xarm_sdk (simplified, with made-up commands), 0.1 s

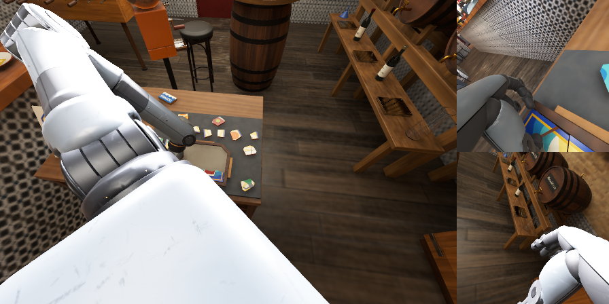R 560 -232 1346, 0 0 -100, 100 0 0, 96, tips 17 -13 122, 29 106 123, 6 107 125, -18 107 121. L 138 449 857, -1 0 -100, 97 24 -1, 24, tips 18 -19 108, 26 -74 109, 6 -45 63, -14 -43 56. Base. Head 47 57. Camera 97 51 1513, 37 40 -84, 73 -68 0
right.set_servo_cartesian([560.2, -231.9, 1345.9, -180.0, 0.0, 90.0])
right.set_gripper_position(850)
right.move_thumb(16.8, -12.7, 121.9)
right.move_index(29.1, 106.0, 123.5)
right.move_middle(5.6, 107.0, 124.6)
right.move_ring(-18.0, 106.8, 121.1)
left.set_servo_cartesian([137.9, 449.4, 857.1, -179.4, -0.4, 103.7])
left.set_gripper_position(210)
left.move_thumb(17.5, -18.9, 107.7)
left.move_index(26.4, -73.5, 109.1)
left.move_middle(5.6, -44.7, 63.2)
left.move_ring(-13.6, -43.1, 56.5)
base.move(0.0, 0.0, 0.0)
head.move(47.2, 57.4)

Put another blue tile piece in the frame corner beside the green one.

right.set_servo_cartesian([560.2, -231.9, 1345.8, -180.0, 0.0, 90.0])
left.set_servo_cartesian([137.9, 449.4, 855.4, -179.4, -0.4, 103.7])
left.set_gripper_position(76)
left.move_thumb(18.0, -20.9, 107.2)
left.move_index(26.4, -71.0, 108.6)
left.move_middle(5.6, -44.7, 64.2)
left.move_ring(-13.3, -42.3, 56.3)
base.move(0.3, 0.1, 0.0)
head.move(47.1, 57.4)
